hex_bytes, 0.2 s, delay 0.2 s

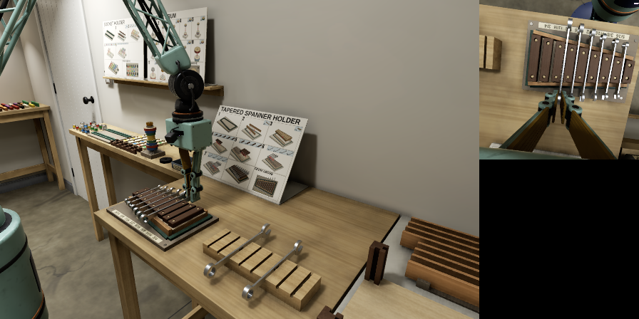R -150 427 850, 0 100 -1, -75 1 66, 6. Base. Camera 481, 0 34 94, 100 1 0

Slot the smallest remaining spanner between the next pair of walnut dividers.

8048028058027F2801E08800800800
